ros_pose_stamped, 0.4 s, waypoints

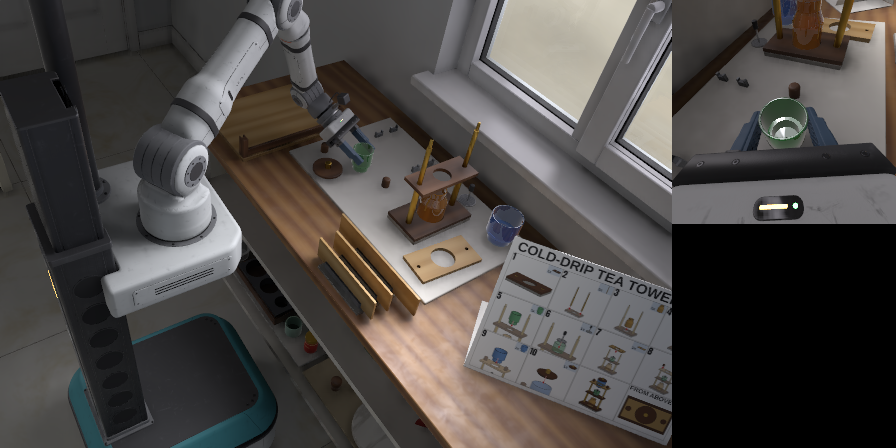R 619 91 823, 40 -77 -50, -89 -46 0, 55. Base. Camera -242 -906 1884, 44 54 -71, 84 -53 11
pose: {position: {x: 0.6190, y: 0.0909, z: 0.8229}, orientation: {x: 0.740, y: -0.450, z: 0.426, w: 0.259}}
gripper: {position: 0.0550}
base: {forward: 0.0000, left: 0.0000, turn_left: 0.000}

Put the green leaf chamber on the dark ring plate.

pose: {position: {x: 0.6200, y: 0.0876, z: 0.8361}, orientation: {x: 0.741, y: -0.450, z: 0.426, w: 0.259}}
gripper: {position: 0.0450}
base: {forward: 0.0004, left: 0.0000, turn_left: 0.000}
